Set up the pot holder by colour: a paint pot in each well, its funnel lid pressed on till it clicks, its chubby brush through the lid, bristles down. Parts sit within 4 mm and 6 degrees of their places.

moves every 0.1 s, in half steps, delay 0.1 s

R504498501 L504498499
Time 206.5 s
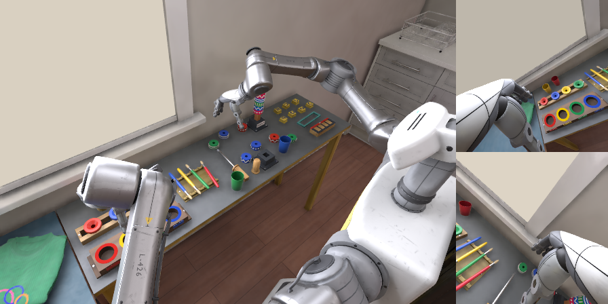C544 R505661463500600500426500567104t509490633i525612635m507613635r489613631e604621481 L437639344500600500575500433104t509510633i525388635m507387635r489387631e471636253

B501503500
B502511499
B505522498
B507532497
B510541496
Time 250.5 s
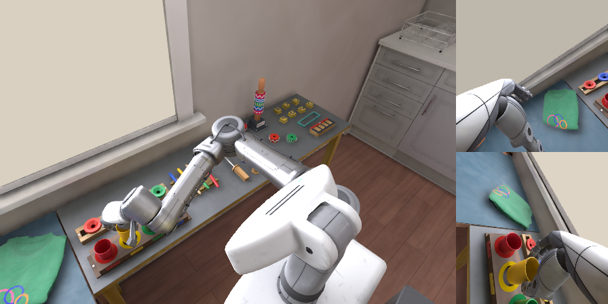C544 R424696368505596526402500519043t513520634i525579635m507579636r489547560e507643418 L370639307500600500571500430104t509510633i525388635m507387635r489387631e399636214

R504516499t501512498
R504522499502500500500t501512498
R504524499t501512498
R502526500t501512498
R502522500t501512498
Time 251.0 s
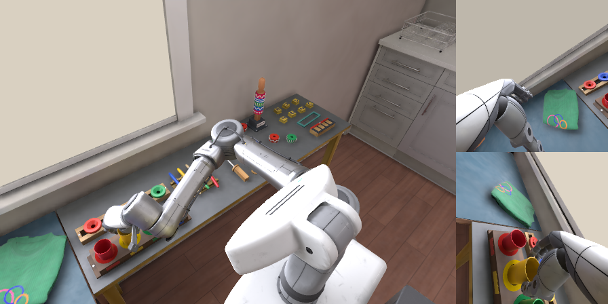C544 R425702368505596527402500519043t514520634i525579635m507579636r489547560e506646417 L370639307500600500571500430104t509510633i525388635m507387635r489387631e399636214

R502518500t501512498
R502510500t501512498
Rt501512498
Rt501512498
Rt501512498
R504500501t501512498
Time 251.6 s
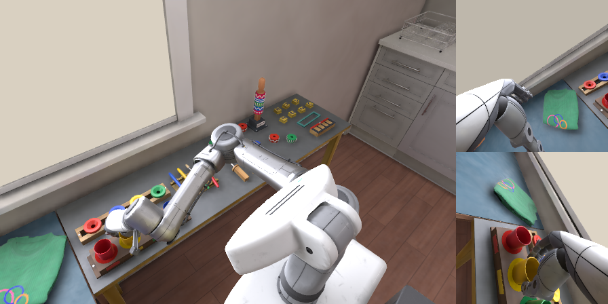C544 R425706368505596527402500519043t514520634i525579635m507579636r489547560e506649417 L370639306500600500571500430104t509510633i525388635m507387635r489387631e399636214

Rt500506499i500497500m500497499
Rt500499500i500499500m500499500
Ri500501500m500501500
hold
Rt500499500i500502500m500501500
Rm500502500
Rt499495500i500505500m500505500
Rt499493500i500508500m500509500r500498505
Rt499491500i500511500m500511500r500497507
Rt499492500i500510500m500510499r500497507
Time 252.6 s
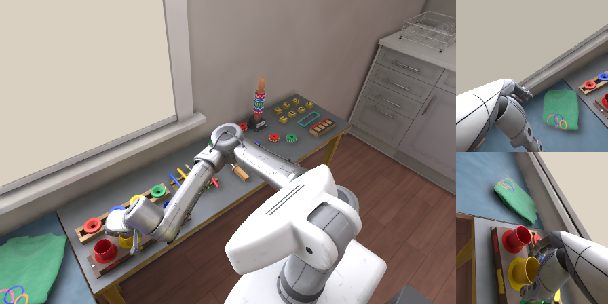C544 R425706368505596527402500519059t512512634i526587635m507588636r489545563e507650417 L370639307500600500571500430104t509510633i525388635m507387635r489387631e399636214

Rt499495500r500499506
hold
hold
Rr500500501
R502490498e498490500
R502478498e496482499
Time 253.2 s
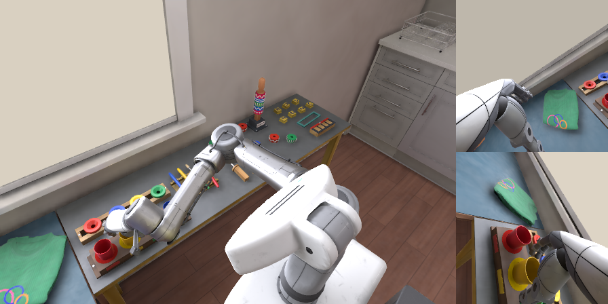C544 R425706368505596527402500519074t511506634i526595635m507596635r489544571e507649417 L370639307500600500571500430104t509510633i525388635m507387635r489387631e399636214

R502460500e496470501
R502440500
R499438506500504500500
R495456513496508501500
R486476528493516505500
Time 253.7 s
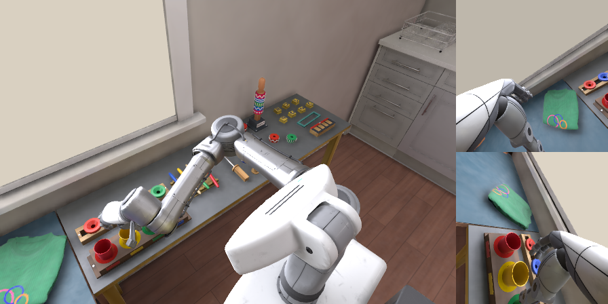C544 R424695369505596527402499520074t511505634i526595635m507596635r489544571e506641418 L370639307500600500571500430104t509510633i525388635m507387635r489387631e399636214

R476490544488524506500
R468496552486530507500
R467498556486532507500
R467498556486534507500e498510498
R467498554486534509500e498508498
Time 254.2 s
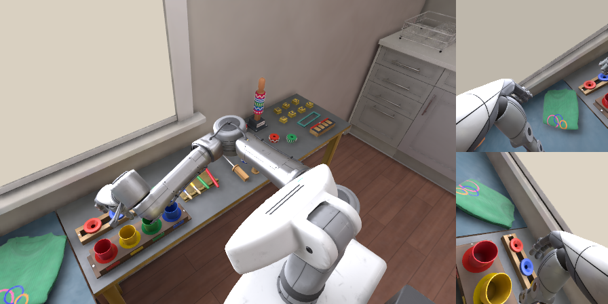C544 R417692380505599515409499542074t511505634i526595635m507596635r489544571e507643419 L370639307500600500571500430104t509510633i525388635m507387635r489387631e399636214

R470506553488532510500
R470520551488530508500
R476540542490524508500
R486562528495516505500
R495562513497508503500
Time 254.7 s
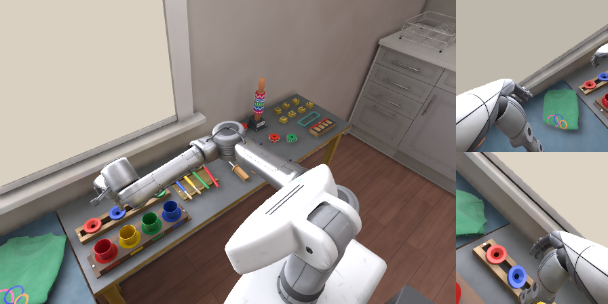C544 R408697393501600501425500566074t511505634i526596635m507596635r489544571e507648417 L370639307500600500571500430104t509510633i525388635m507387635r489387631e399636214

R499544504
R504524501
R504508499
hold
hold
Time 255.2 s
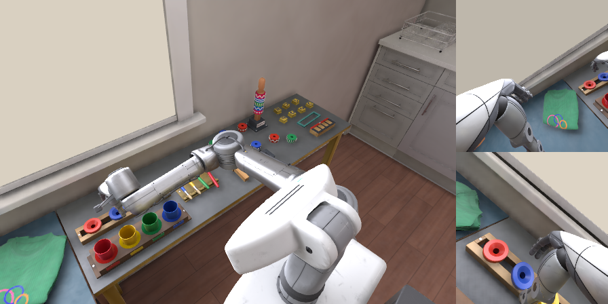C544 R407708395500600500428500569074t511505634i526596635m507596635r489544571e507656416 L370639307500600500571500430104t509510633i525388635m507387635r489387631e399636214

R502504500t501504500i500496500m500496500
R502512500t501505500i500494500m500495500e493502494
R502522498t501505500m500495500
R502528498t501505500i500495500m500495500
R502524500t501505500i500495500m500495500
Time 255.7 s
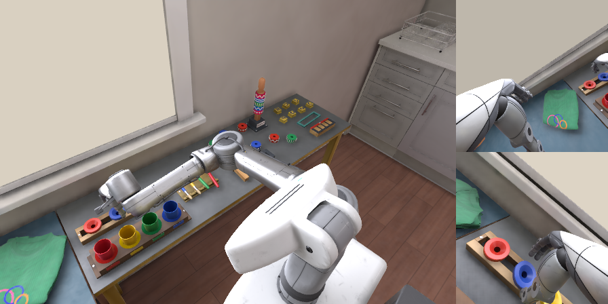C544 R406711395500600500427500569065t512510634i526590635m507591635r489544571e507656416 L370639307500600500571500430104t509510633i525388635m507387635r489387631e400635214

R502514500t501505500i500495500m500495500
R504506499t501504500i500495500m500495500
Rt500499500i500495500m500495500
Ri500501500m500495500
R502498500500502500500t500503500i500499500m499500500
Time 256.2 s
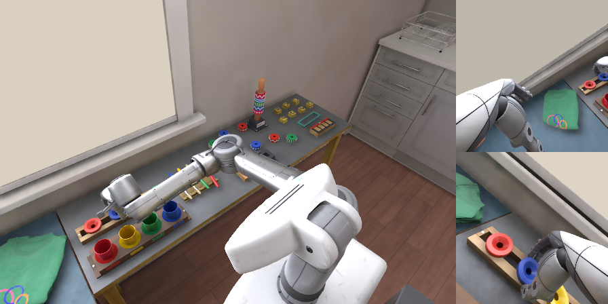C544 R407715395500600500427500569053t513514634i526584635m507584635r489544571e507659415 L370639307500600500571500430104t509510633i525388635m507387635r489387631e400635214

Rt501508500i500499500m500501500r500500498
Rt501508500i500498500r500500497
Rt500506500i500497500m500498500r500500497
Rt500505500i499496500m500496500r500500497
Rr500500497
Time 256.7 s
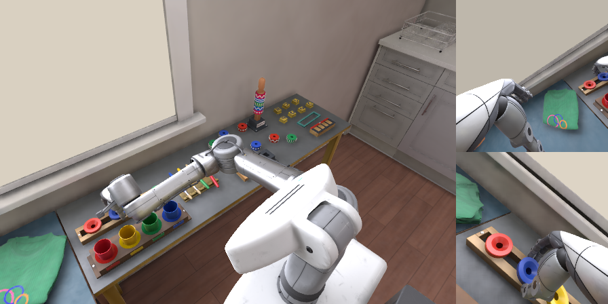C544 R407715395500600500428500569052t513516634i526584636m507585635r489544568e507659415 L370639306500600500571500430104t509510633i525388635m507387635r489387631e399635214

R502488500m500497499r500501498
R502472500
R502444498
R504424499e492454506
R510416500500496500500e499448512
